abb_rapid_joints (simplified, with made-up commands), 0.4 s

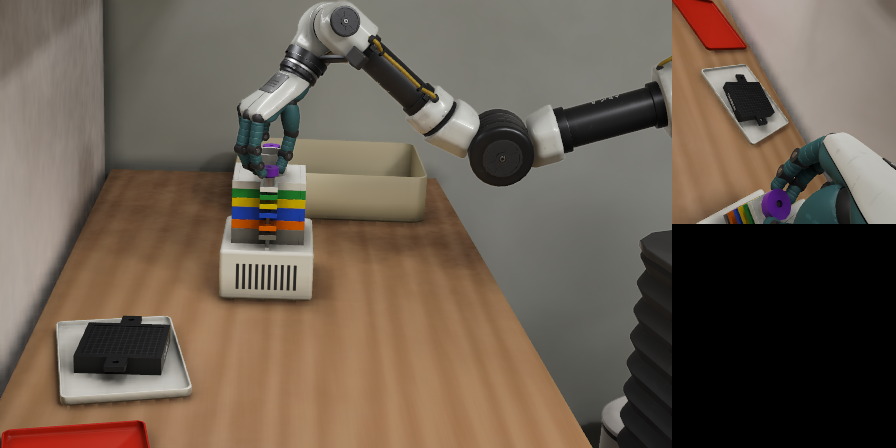R joints 67 16 67 28 -98 -25, 668 -319 206, 0 -1 -100, 91 42 -1, 20, tips 16 29 124, 23 65 125, 5 63 125, -10 40 61, -21 39 55. Torso joints 297. Base. Camera 948 1258 623, -23 -93 -30, -97 22 5
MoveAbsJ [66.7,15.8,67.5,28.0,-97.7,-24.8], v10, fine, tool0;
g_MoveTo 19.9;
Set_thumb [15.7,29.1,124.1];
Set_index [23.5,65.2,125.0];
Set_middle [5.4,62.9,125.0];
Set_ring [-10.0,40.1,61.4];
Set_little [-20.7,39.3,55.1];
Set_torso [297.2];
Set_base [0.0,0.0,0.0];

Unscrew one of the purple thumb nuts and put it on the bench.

MoveAbsJ [79.7,17.5,42.6,39.6,-101.1,-57.1], v300, fine, tool0;
g_MoveTo 22.4;
Set_thumb [16.3,26.8,124.2];
Set_index [23.6,68.0,125.0];
Set_middle [5.4,65.9,125.1];
Set_ring [-10.0,40.1,62.1];
Set_little [-20.9,39.4,55.8];
Set_base [0.1,0.0,0.0];
